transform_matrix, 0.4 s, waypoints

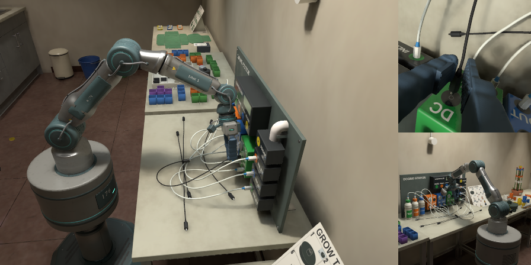R 685 122 138, 22 -29 -93, -38 85 -36, 11. Base. Camera 821 -759 849, -24 79 -56, 96 30 1
matrix: -0.897 -0.380 0.225 0.685 -0.434 0.853 -0.289 0.122 -0.082 -0.357 -0.931 0.138; gripper: 0.011
base: 0.000 0.000 0.000

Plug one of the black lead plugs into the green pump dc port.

matrix: -0.901 -0.374 0.222 0.694 -0.427 0.856 -0.291 0.126 -0.081 -0.357 -0.931 0.139; gripper: 0.000
